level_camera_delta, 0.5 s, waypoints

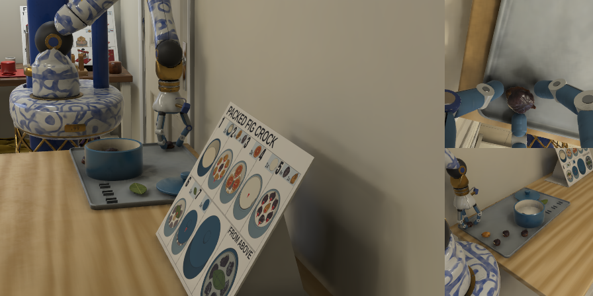R -145 518 2040, -1 100 0, -100 -1 -8, 38, tips 0 -27 146, 23 14 146, -23 14 146. Base. Camera 1341, 0 25 97, 100 -1 0

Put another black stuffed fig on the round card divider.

R500500500500500500492t500505500i496498500m503498500 B500500500
